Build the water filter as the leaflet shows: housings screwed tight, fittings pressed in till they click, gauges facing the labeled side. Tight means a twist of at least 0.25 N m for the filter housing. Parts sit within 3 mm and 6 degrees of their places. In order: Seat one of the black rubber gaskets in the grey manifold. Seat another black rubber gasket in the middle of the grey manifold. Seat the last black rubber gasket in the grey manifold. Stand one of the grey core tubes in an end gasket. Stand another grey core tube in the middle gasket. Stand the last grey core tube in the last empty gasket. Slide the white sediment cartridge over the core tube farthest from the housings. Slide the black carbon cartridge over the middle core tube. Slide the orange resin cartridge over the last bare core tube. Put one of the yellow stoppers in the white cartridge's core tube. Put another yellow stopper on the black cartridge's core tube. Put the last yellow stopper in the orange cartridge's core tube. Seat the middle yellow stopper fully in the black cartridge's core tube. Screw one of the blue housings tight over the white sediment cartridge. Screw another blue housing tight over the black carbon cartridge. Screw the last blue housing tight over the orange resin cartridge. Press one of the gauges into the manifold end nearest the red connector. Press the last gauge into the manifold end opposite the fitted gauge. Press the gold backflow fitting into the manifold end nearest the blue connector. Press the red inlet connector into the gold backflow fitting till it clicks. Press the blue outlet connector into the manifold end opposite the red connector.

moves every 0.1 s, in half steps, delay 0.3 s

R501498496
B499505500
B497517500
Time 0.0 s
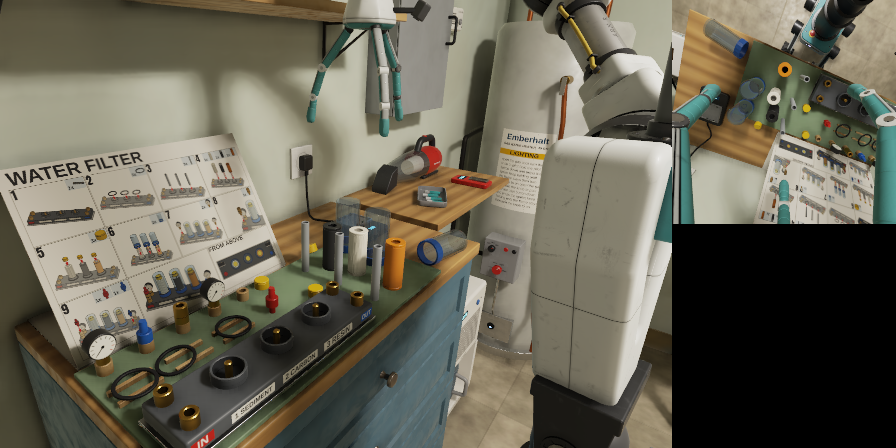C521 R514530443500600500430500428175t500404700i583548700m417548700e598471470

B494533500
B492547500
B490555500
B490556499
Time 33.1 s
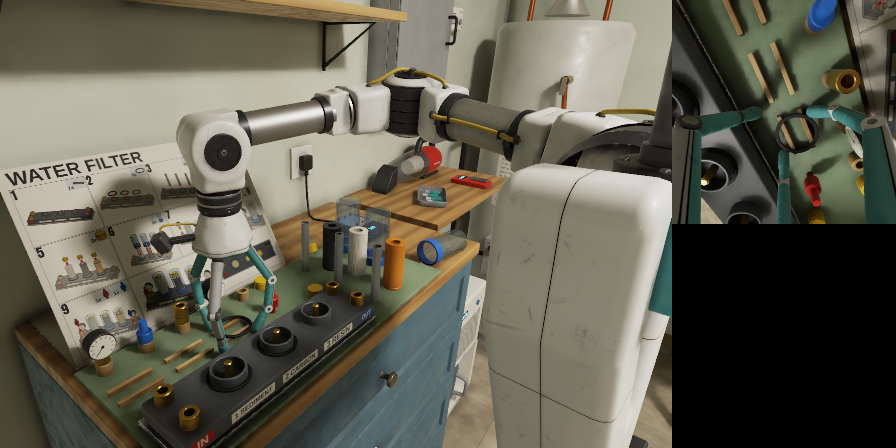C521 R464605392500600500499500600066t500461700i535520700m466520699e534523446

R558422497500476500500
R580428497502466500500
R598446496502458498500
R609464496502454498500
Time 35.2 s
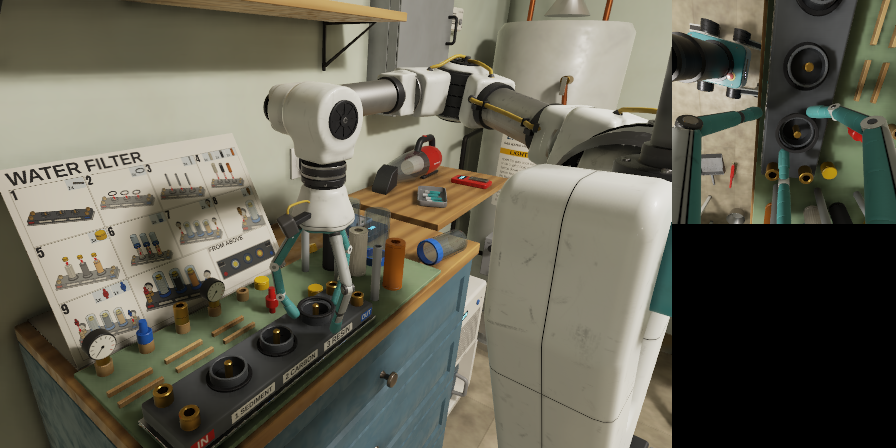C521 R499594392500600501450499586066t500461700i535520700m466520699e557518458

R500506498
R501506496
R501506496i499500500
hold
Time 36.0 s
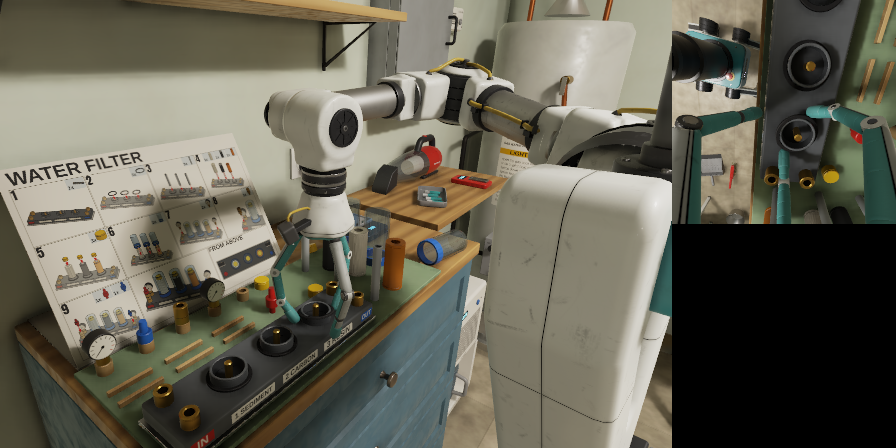C521 R499597392500600501450499586066t500461700i535520700m466520699e557519458

R501500496
hold
hold
R501498496
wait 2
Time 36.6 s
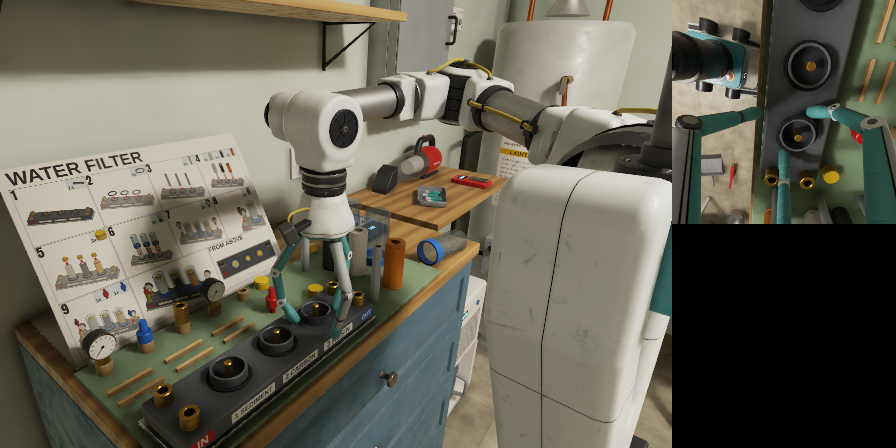C521 R499597392500600501450499586066t500461700i534520700m466520699e557519458

Rt500496500i503501500m497501500
R499496496
R499492496t500497500i502501500
R498488498
R495480505
R491474513
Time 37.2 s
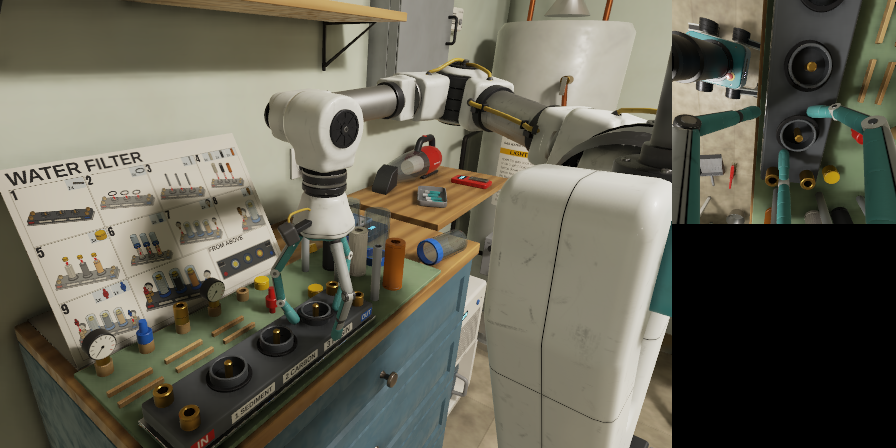C521 R499597392500600501450499586070t500458700i536520700m464521699e557519458

R488472520
R486474522
R489482516
hold
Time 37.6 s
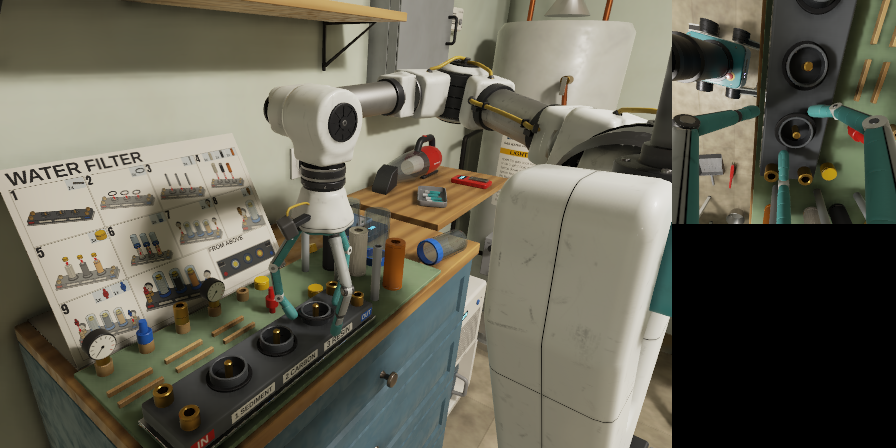C521 R499594393500600501450499586072t500458700i536521700m463521699e558518458

hold
hold
hold
R501498496500514500500t500506500i495497500m505497500
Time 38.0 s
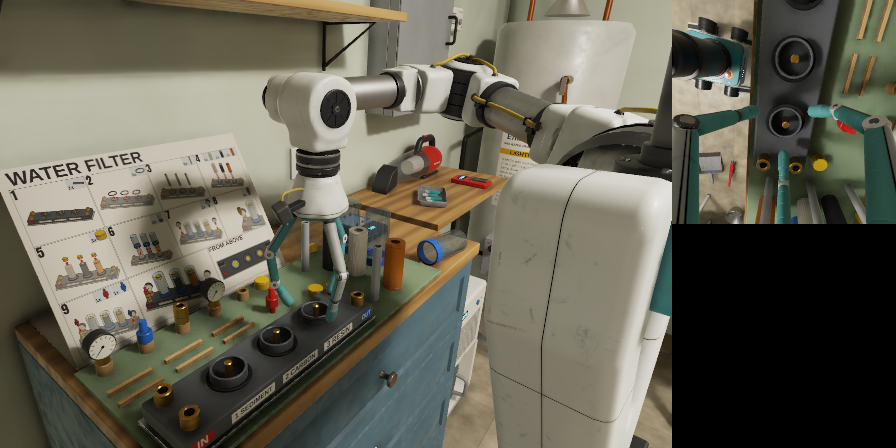C521 R497591396500600501450499586072t500458700i536521700m463521699e559517458

R501498496500528500500t500511500i490494500m510495500
R501498496500528500500t500512500i489494500m510494500
Rt500512500i489494500m510494500
Rt500512500i489494500m510494500
R498500498t500512500i489494500m511494500
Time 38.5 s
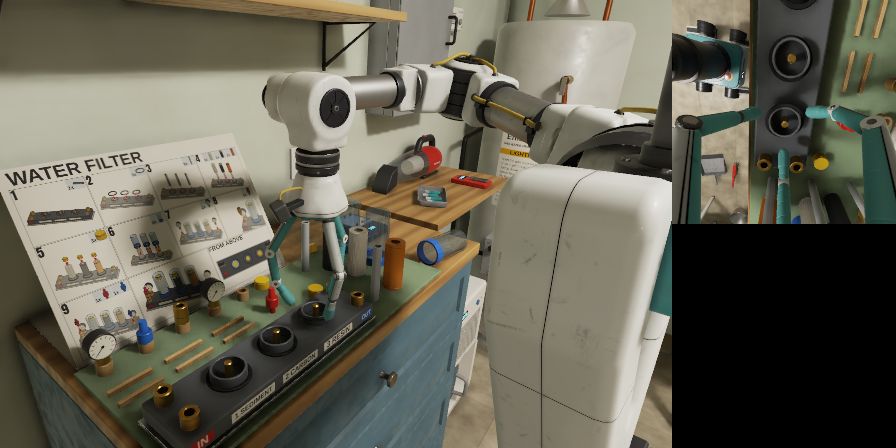C521 R497591396500600501455499589061t500464700i532518700m468518699e559517458

R498502498t500505500i495497500m504498500
R498506498t500504500i497498500m505498500
R501508496t500502499i498499499m502499499
R501508496
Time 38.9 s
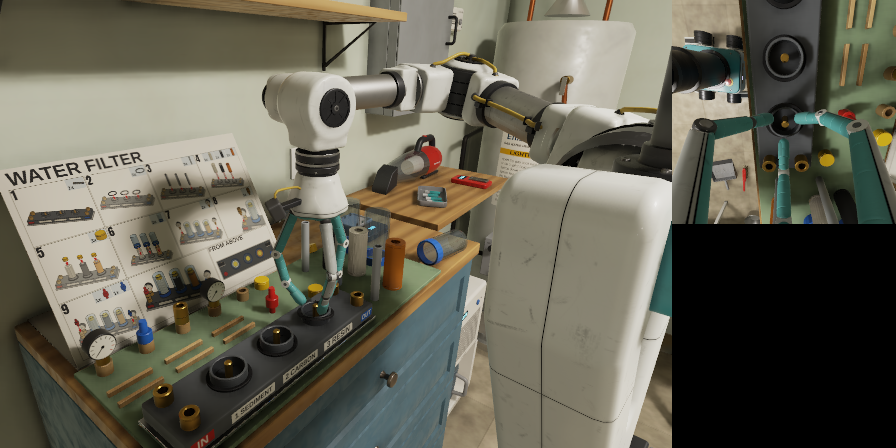C521 R497591396500600501462499592029t500480700i518510700m481511700e559517458

Rt500501500m501499500
Rt500500501
Ri500500501
hold
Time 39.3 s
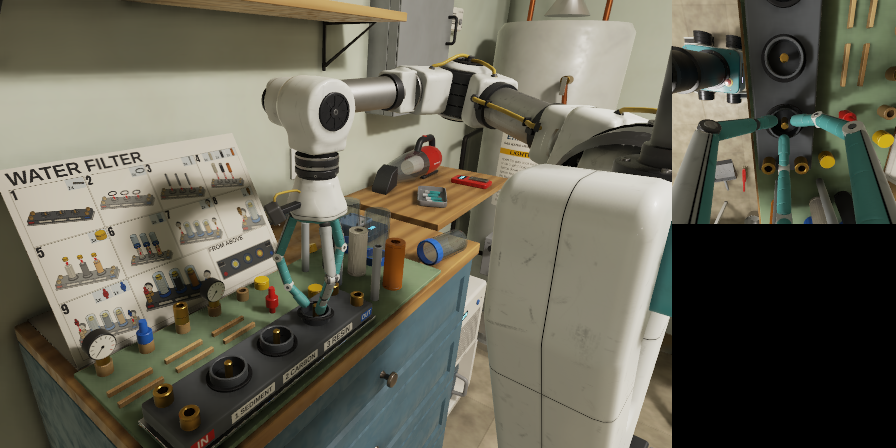C521 R497593396500600501462499592020t500484699i514508699m485509699e559517458

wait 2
Rt500495500i505503500m496502501
Rt500489500i509505500m491505501
Rt500486500i512507500m488507500
Rt500489500
Rt500495500
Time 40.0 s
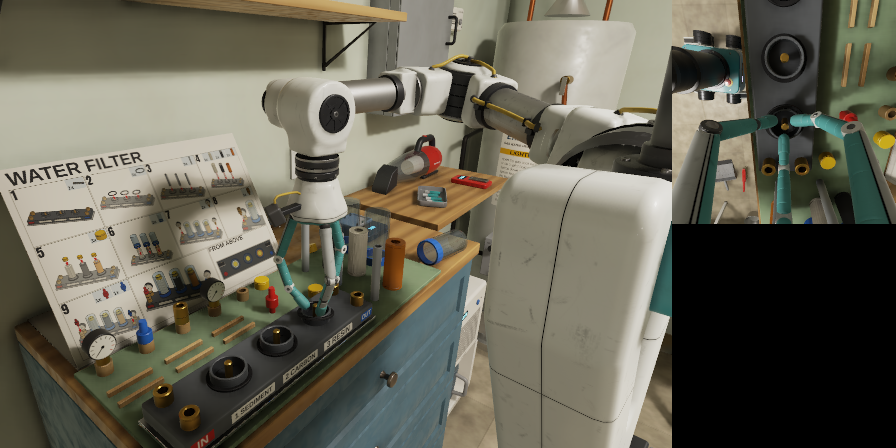C521 R497593396500600501461499592022t500483700i515509700m485509699e559518458

hold
hold
hold
hold
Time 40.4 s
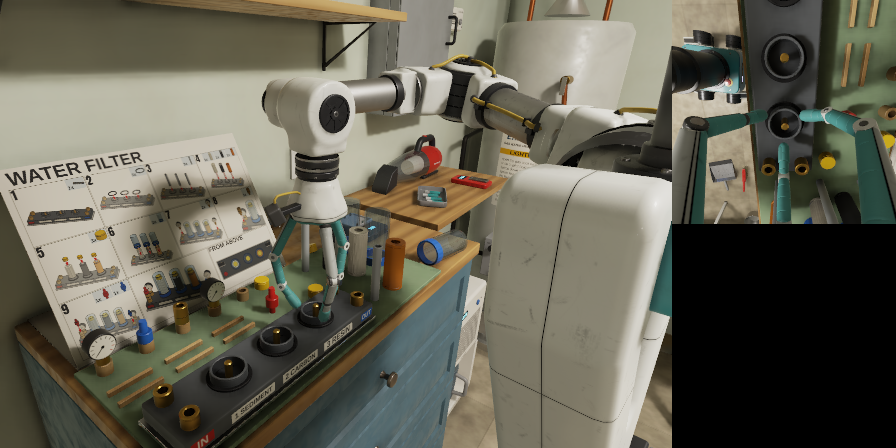C521 R497593396500600501462499592050t500468700i527515700m473515700e559518458

hold
R500502498
R500508498
R500512498
R501516496
R501514496
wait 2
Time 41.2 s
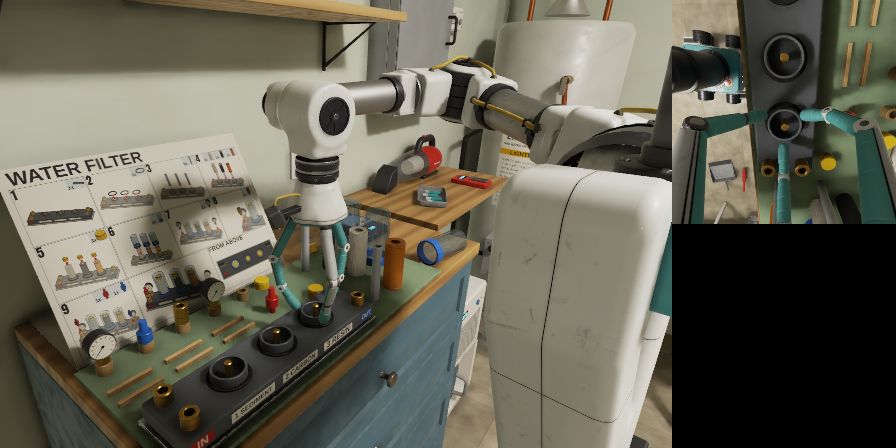C521 R497594396500600501461499592050t500468700i527515700m473515700e559518458

hold
hold
Rt500496500i505503500m496503500
R498496498t500495500m495503500
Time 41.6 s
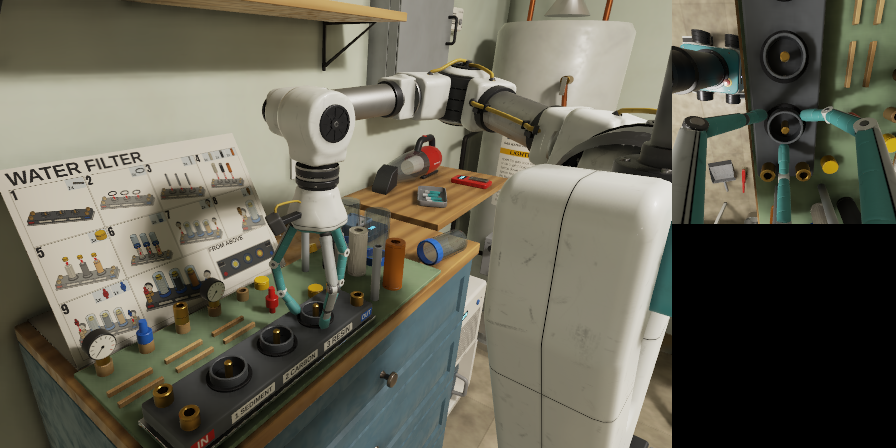C521 R497596396500600501462499592050t500468700i527515700m473515700e559519458

R498494498
R500488498
R507472505e520480504
R519454518e535476507
R539434540e572472518
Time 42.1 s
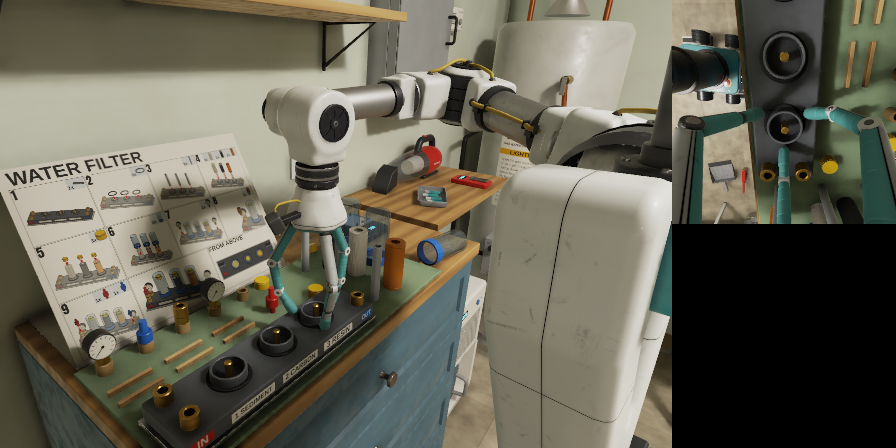C521 R497596396500600501462499592060t500464700i531518700m469518700e559519458

R557420562e602476521
R572414579e624478522
R579418586e637484520
R583436589498500498500e638496514
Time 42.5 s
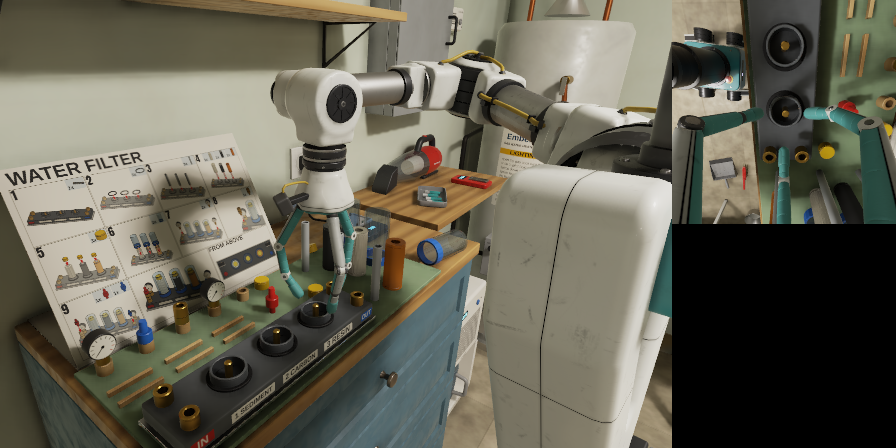C521 R500589400500600501461499592060t500463700i532518700m468518700e563516459

R583458587
R573480577498500498500
R557494562
R534500537
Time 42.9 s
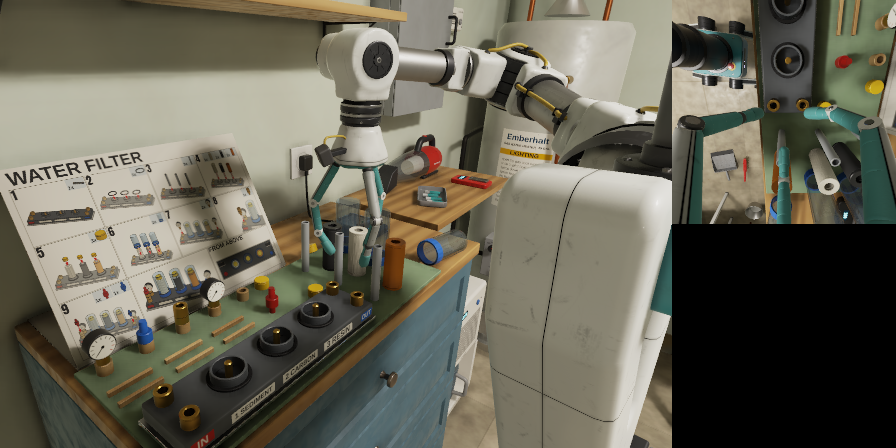C521 R513577414499600500462499592060t500463700i532518700m468518700e583513463

hold
hold
R500498498
hold
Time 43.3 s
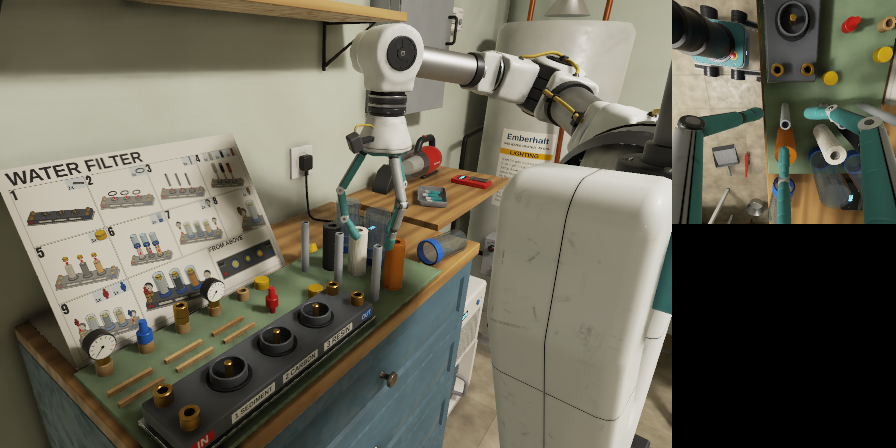C521 R522576424500600499461501592060t500463700i532518700m468518700e599516463

hold
Rt500506500i494497500m505497500
R500498498t500512500i490494500m510494500
Rt500512500i490494500m510494500
Rt500502499i497498499m502499499
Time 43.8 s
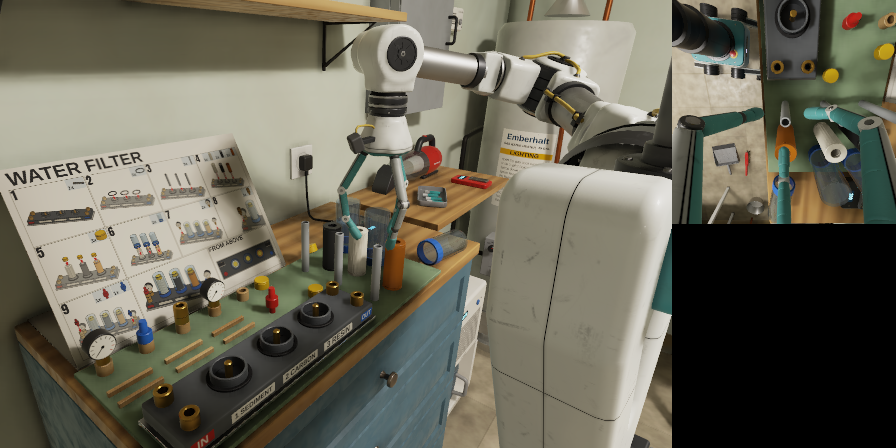C521 R522576424500600500462500592060t500463700i532518700m468518700e600516463

Rt500502500i498499500m501499500
Rm502499500
Ri498499500
hold
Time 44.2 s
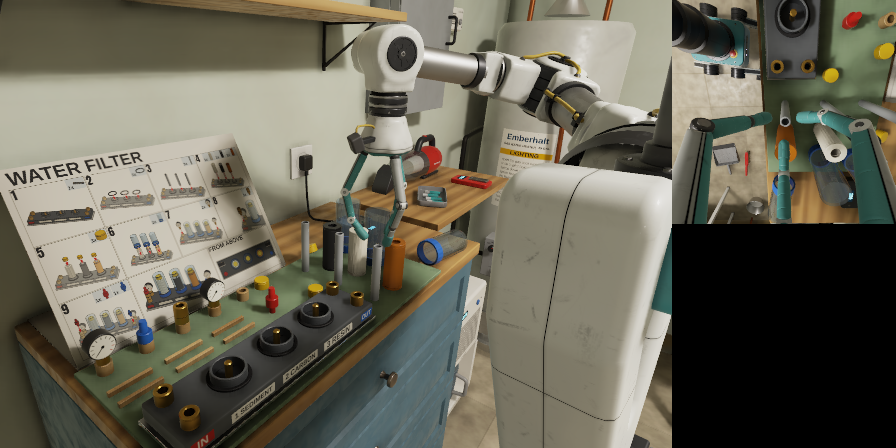C521 R522576425500600500462500592038t500475700i522512700m478513699e600516463

R500502498
R500512498
R500522498
R500530498
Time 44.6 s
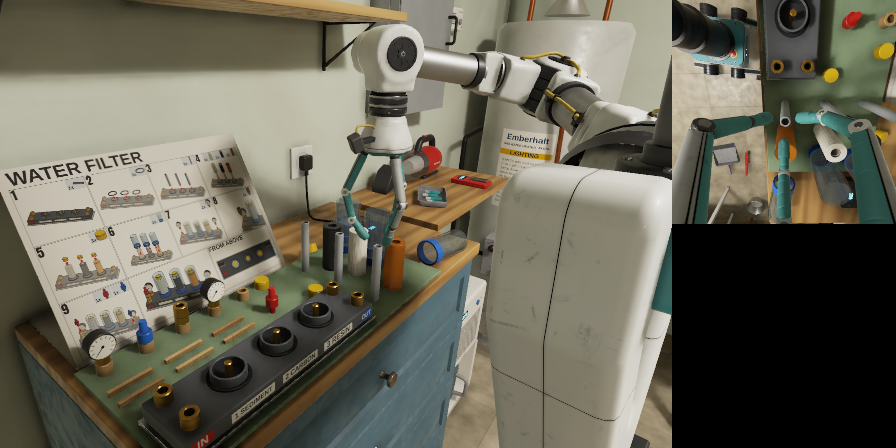C521 R522576425500600500462500592035t500476700i521512700m480512699e600516463

R500530498
R500526498
R499518496
R499510496
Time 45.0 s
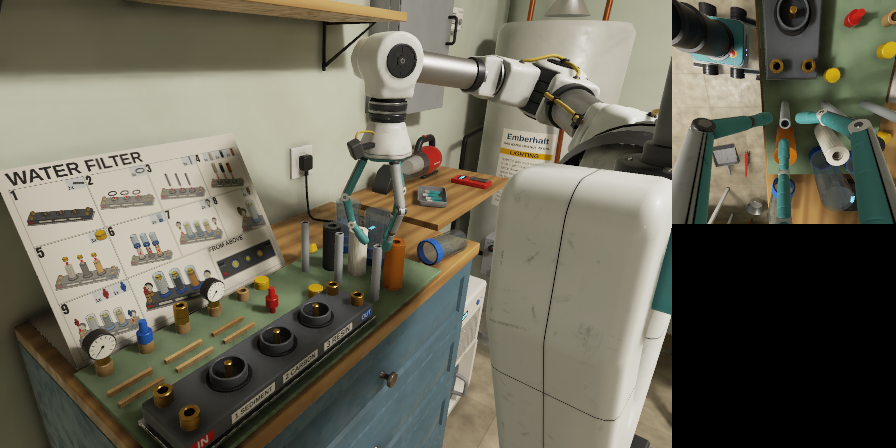C521 R522579425500600500462500592035t500476700i520512700m480512699e601517463

hold
hold
hold
Rt500504500i498499500m502499500
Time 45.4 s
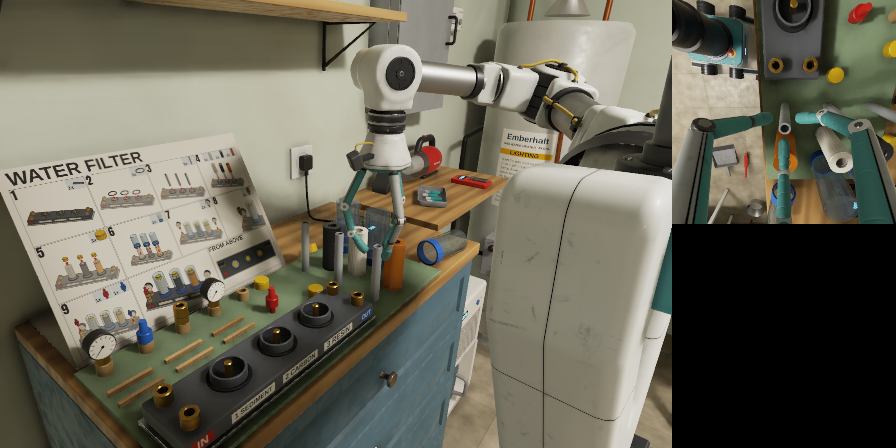C521 R522582425500600500462500592035t500476700i520512700m480512699e601519463

Rt500509500i493496500m507496500
Rt500502500i498499500m501499500
Rt500506498i492496498m507496498
Rt500503500i498499500m501499500
Rt500505500i497498500m503498500
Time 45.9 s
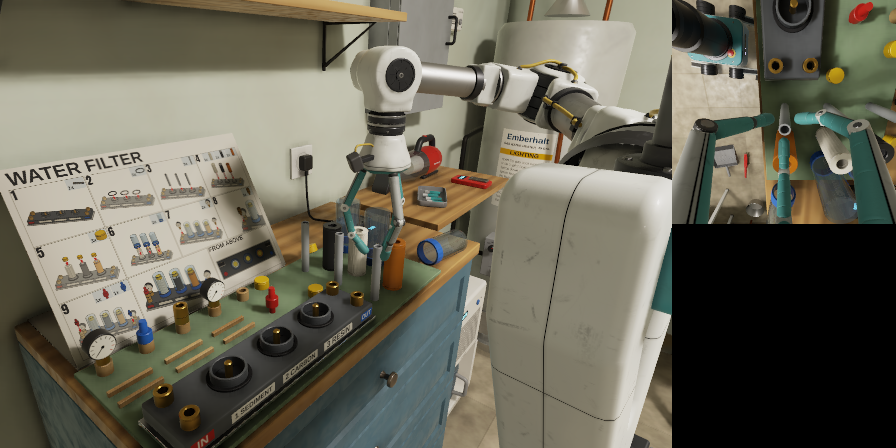C521 R522583425500600500462500592028t500481700i518510700m482510699e601519463

Ri498498501m502499501
hold
Rt500503499i496498499m503498499
Rt500507498i493496497m506497498
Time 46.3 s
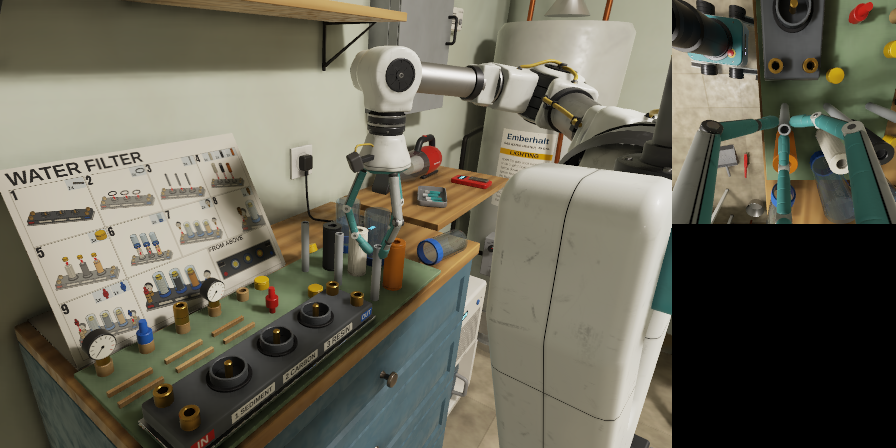C521 R522583425500600500462500592018t500486699i513508699m486508699e601519463

Rt500504499i496498498m504498499
Rt500504499i496497498m505498498
Ri495497498m506497498
Rt500504499
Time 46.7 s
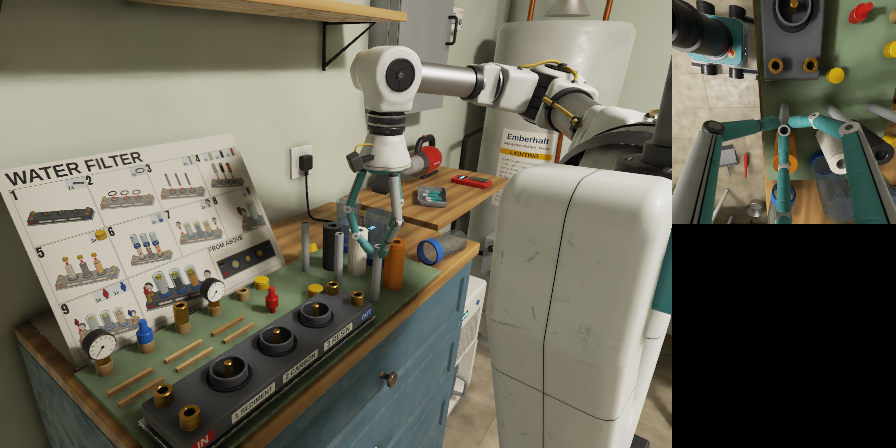C521 R522583425500600500462500592013t500488699i511506699m488507699e601519463

Ri494497498
hold
R501494496
R501476496
R499454494t500505499i493497498
R488434486m506496498e491468496
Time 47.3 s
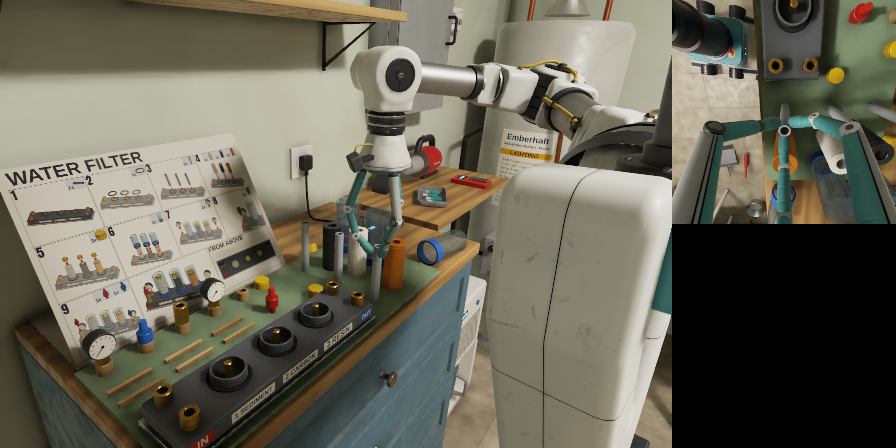C521 R522583425500600500462500592012t500489699i511506699m488507699e601519463

R479422472
R461420450i493496497m507496497
R444424428i494496498m507497498
R431440412
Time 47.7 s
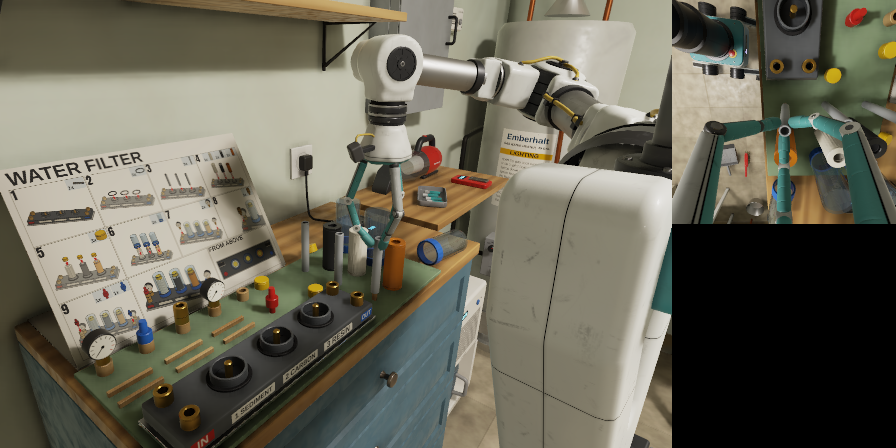C521 R522578424500600500461500592012t500489699i511507699m488507699e600517463

R423458400e382452477
R418474395t500504498i495497498m506498498e381458473
R417484390t500503498i495498498m505498498e377462464
R415490390t500503499m504498499e378468458
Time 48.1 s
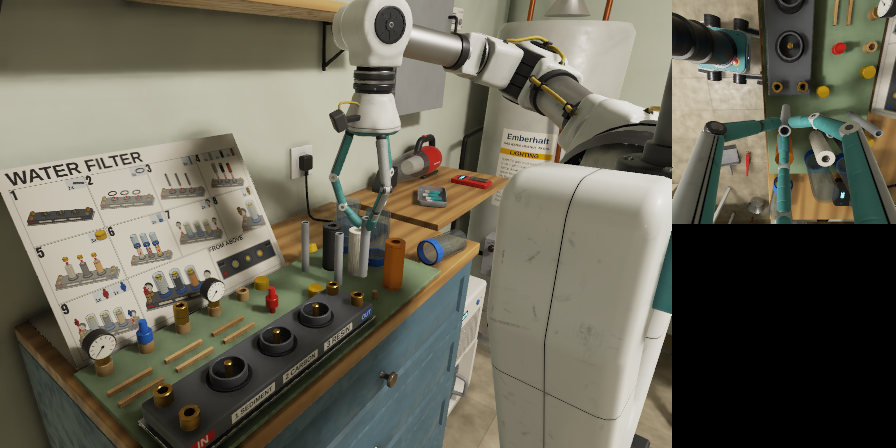C521 R514566415500600500462500592012t500489699i511507699m488507699e587509462

R415494388t500504499i492496497m507496497e379474452
R415496390t500505499i491496497m508495497e382476445
R415498390e384480437
R415498390e388486434
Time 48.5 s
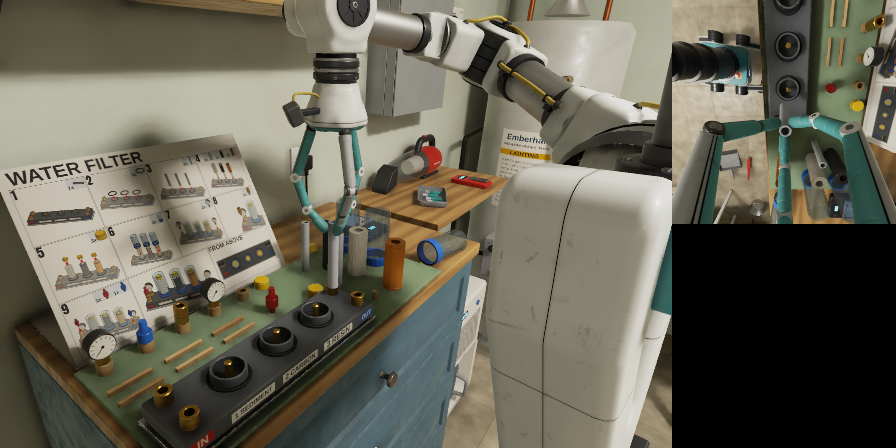C521 R501563399501600500462500592012t500489699i511507699m488508699e566502456

R415500390m508496497e394484427
R419500393t500505498
R425502402
R440510419
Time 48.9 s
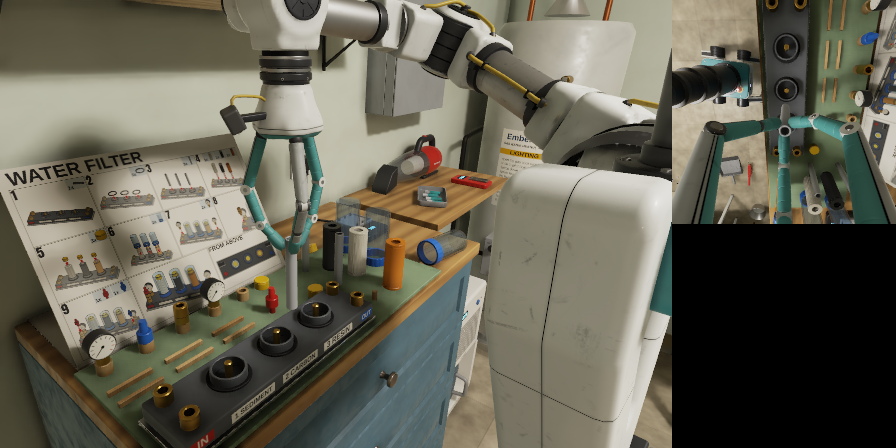C521 R487562382501600500461500592012t500490699i511507699m488507699e546497446

R456516443
R476516467
R489508484
hold
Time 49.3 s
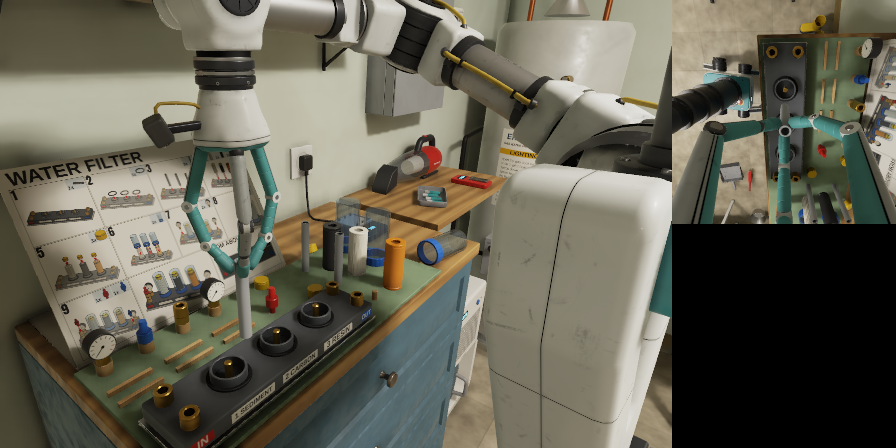C521 R475563366501600500462500592012t500490699i511507699m488507699e531496434

hold
Rm509497497
hold
R501502494502500500500
